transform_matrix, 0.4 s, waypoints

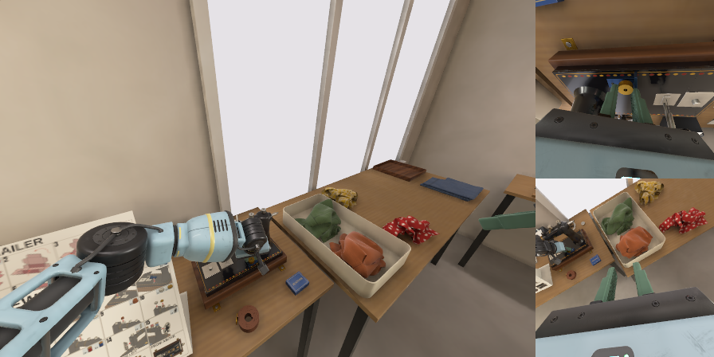R 376 -408 1249, 66 17 -73, 24 -97 -1, 30. L 586 74 891, 36 10 -93, -27 96 0, 23. Base. Camera 117 2 1463, 89 2 -45, 2 -100 0
right matrix: 0.711 0.244 0.659 0.376 0.172 -0.970 0.173 -0.408 0.682 -0.010 -0.732 1.249; gripper: 0.030
left matrix: -0.891 -0.273 0.362 0.586 -0.253 0.962 0.101 0.074 -0.376 -0.001 -0.927 0.891; gripper: 0.023
base: 0.000 0.000 0.000

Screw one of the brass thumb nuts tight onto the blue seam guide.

right matrix: 0.712 0.243 0.659 0.376 0.171 -0.970 0.173 -0.409 0.681 -0.010 -0.732 1.249
left matrix: -0.908 0.191 0.373 0.587 0.174 0.982 -0.080 0.073 -0.381 -0.008 -0.925 0.892; gripper: 0.038
